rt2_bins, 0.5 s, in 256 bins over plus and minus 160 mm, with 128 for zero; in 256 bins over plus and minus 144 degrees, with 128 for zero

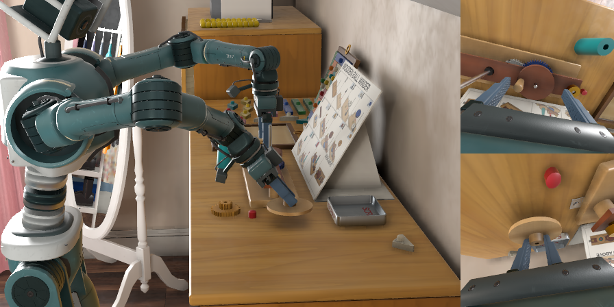R 547 -183 1089, 65 -2 -76, 1 100 -2, 27. L 526 140 1132, 0 1 -100, 0 100 1, 104. Base. Camera 333 -1754 1660, 5 96 -28, 100 -6 -1

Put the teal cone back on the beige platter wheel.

0 124 172 207 128 128 128 255 79 180 147 128 128 128 113 128 128 128
